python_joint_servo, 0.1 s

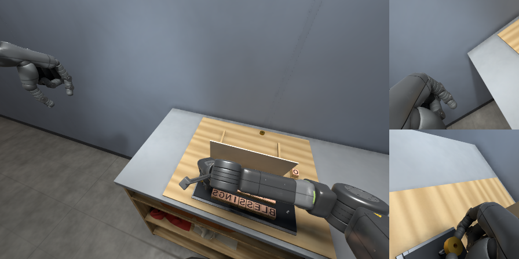R joints 55 24 -80 117 26 -83 65, 390 14 921, 0 0 -100, 93 37 0, 10, tips 17 29 106, 18 64 108, 6 45 62, -10 43 55, -22 42 51. L joints 144 82 -109 109 97 -84 17, 389 401 1255, 0 0 -100, -98 18 0, 26, tips 15 -19 124, 15 -75 125, 6 -44 75, -10 -40 66, -22 -39 60. Torso joints 370. Base. Head 7 42. Camera 75 12 1468, 73 9 -68, 12 -99 0
right.servo_j([0.961, 0.424, -1.389, 2.038, 0.445, -1.444, 1.128])
right.gripper.move(0.010)
right.move_thumb(0.017, 0.029, 0.106)
right.move_index(0.018, 0.064, 0.108)
right.move_middle(0.006, 0.045, 0.062)
right.move_ring(-0.010, 0.043, 0.055)
right.move_little(-0.022, 0.042, 0.051)
left.servo_j([2.511, 1.440, -1.910, 1.898, 1.688, -1.469, 0.299])
left.gripper.move(0.026)
left.move_thumb(0.015, -0.019, 0.124)
left.move_index(0.015, -0.075, 0.125)
left.move_middle(0.006, -0.044, 0.075)
left.move_ring(-0.010, -0.040, 0.066)
left.move_little(-0.022, -0.039, 0.060)
torso.move(0.370)
base.move(0.000, 0.000, 0.000)
head.move(0.120, 0.739)

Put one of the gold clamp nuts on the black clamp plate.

right.servo_j([0.956, 0.428, -1.391, 2.034, 0.441, -1.436, 1.126])
right.gripper.move(0.000)
right.move_thumb(0.018, 0.034, 0.105)
right.move_index(0.019, 0.058, 0.105)
right.move_ring(-0.010, 0.043, 0.056)
right.move_little(-0.021, 0.041, 0.051)
left.move_little(-0.021, -0.039, 0.059)
